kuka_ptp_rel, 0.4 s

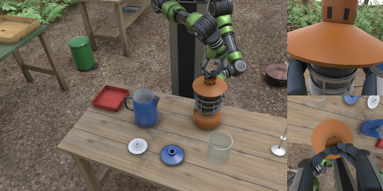R joints -45 37 60 27 -80 121, 502 243 305, 3 -13 -99, 22 -97 13, 16, tips 0 -18 144, 12 14 145, -12 16 146. L joints 32 -8 64 91 -82 -31, 499 239 184, 98 -20 -9, -20 -98 0, 106, tips 0 64 146, 12 -57 147, -12 -61 147. Torso joints 821. Base. Camera 1416 343 1002, -67 -33 -66, -35 93 -11

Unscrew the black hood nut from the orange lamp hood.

R: PTP_REL {A1 0.07, A2 6.63, A3 -11.74, A4 -0.02, A5 -17.90, A6 -38.86}
R: GRIP(1.1)
L: PTP_REL {A1 -0.06, A2 0.02, A3 -0.01, A4 0.02, A5 0.06, A6 0.02}
L: GRIP(91.0)
